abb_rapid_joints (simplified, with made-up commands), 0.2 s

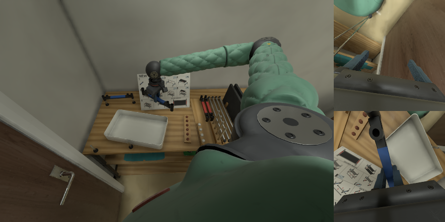R joints 75 69 -92 122 77 -79 40, 611 -359 1077, 0 0 -100, -25 97 0, 18. L joints -57 34 -15 122 -18 -34 37, 155 298 697, 49 -6 -87, 21 98 5, 110. Torso joints 898. Base. Head -38 50. Camera 115 -50 1653, 50 -40 -77, -62 -79 0
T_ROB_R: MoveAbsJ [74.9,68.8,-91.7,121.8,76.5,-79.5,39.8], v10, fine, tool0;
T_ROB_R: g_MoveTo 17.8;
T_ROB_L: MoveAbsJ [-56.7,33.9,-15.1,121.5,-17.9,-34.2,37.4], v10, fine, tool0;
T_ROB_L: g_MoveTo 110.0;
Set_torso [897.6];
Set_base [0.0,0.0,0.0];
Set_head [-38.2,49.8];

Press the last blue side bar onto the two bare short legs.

T_ROB_R: MoveAbsJ [75.5,63.0,-93.0,120.8,75.7,-79.8,37.1], v300, fine, tool0;
T_ROB_R: g_MoveTo 0.3;
Set_base [0.0,-0.1,0.0];
Set_head [-38.1,49.8];
